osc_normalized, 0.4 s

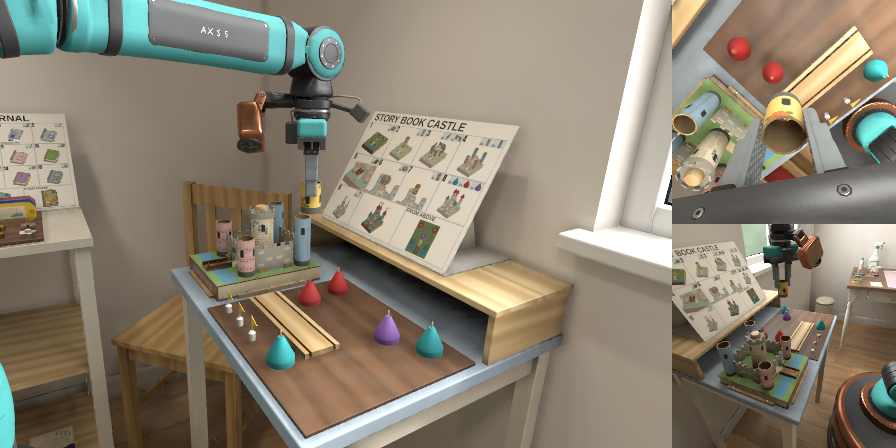R 522 221 244, 1 -1 -100, -23 -97 1, 35. Camera 335 -547 415, 28 91 -29, 96 -28 4

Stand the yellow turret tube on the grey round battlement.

[-0.170, 0.551, 0.002, 0.000, 0.000, 0.000, 0.41]
